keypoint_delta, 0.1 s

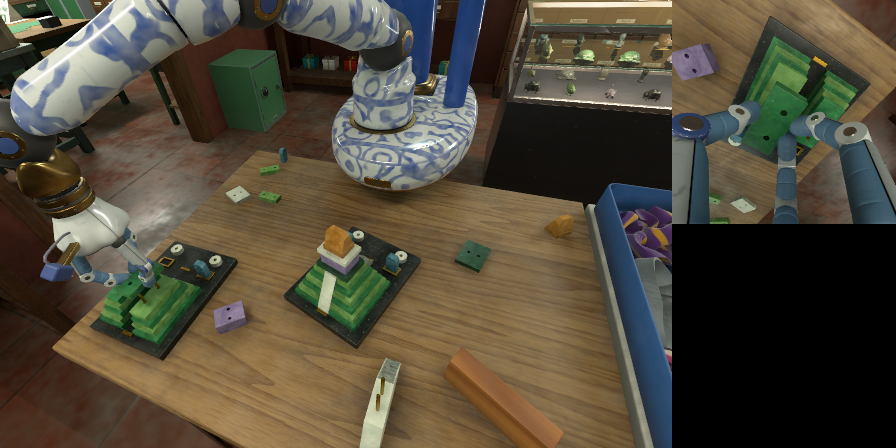R -363 398 321, 4 100 -2, -93 4 37, 23, tips 0 -32 147, 8 10 143, -10 9 142. Base. Camera 1318, -5 69 72, 100 7 0

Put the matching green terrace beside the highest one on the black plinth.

R500500500487500505514499494t500516495i496487495m502492498
